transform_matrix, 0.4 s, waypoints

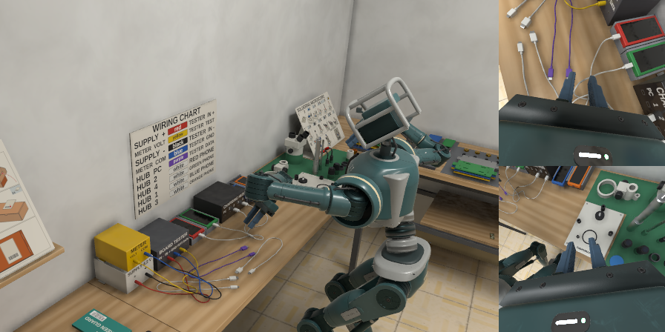R 292 -390 258, 54 40 -74, 59 -81 -1, 26. L 437 227 93, 33 58 -74, 87 -50 0, 25. Base. Camera -373 1605 1087, 46 -78 -43, -85 -53 4
right matrix: 0.605 0.586 0.539 0.292 0.433 -0.810 0.395 -0.390 0.668 -0.006 -0.744 0.258; gripper: 0.026
left matrix: 0.372 0.868 0.330 0.437 0.644 -0.497 0.582 0.227 0.669 -0.004 -0.743 0.093; gripper: 0.025
base: 0.000 0.000 0.000

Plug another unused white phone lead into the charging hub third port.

right matrix: 0.605 0.586 0.539 0.292 0.434 -0.810 0.395 -0.390 0.668 -0.005 -0.744 0.259
left matrix: 0.039 0.999 0.027 0.376 0.738 -0.047 0.673 0.335 0.673 -0.007 -0.739 0.072
